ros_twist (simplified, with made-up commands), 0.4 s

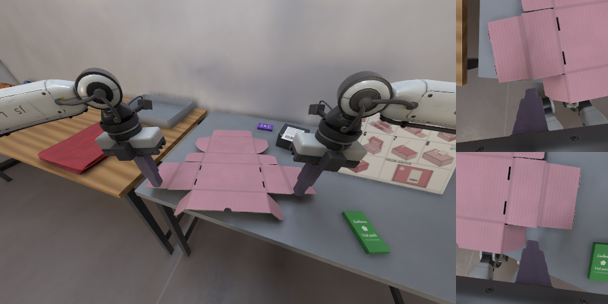R 405 -193 892, 1 9 -100, -8 -99 -9, 0. L 435 205 891, 0 -9 -100, -7 -99 9, 0. Base. Head 0 40. Camera 155 0 1237, 77 0 -64, 0 -100 0

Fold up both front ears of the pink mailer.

right_twist: {linear: {x: 0.001, y: 0.212, z: 0.006}, angular: {x: 0.22, y: -0.02, z: 0.00}}
right_gripper: {position: 0.000}
left_twist: {linear: {x: -0.015, y: 0.019, z: -0.050}, angular: {x: -0.37, y: 0.04, z: -0.02}}
left_gripper: {position: 0.000}
cmd_vel: {linear: {x: 0.000, y: 0.000}, angular: {z: 0.000}}
head: {pan: 0.00, tilt: 0.00}
